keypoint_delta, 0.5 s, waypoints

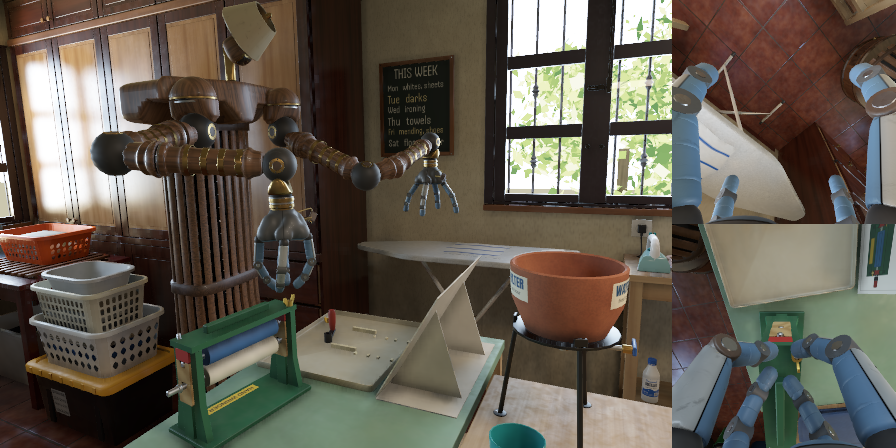R -133 330 1140, 0 100 0, 13 0 -99, 32, tips 0 -24 177, 25 0 178, -17 28 177, -26 0 179. L 396 297 2074, 0 100 0, -47 0 -88, 195, tips 0 110 179, 110 0 179, 0 -110 179, -110 0 179. Base. Camera 596, -1 17 99, 100 4 0

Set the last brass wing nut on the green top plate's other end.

R492529594487500486513501518t500505499i490500497m517490498r510500497 L501501500 B500500500
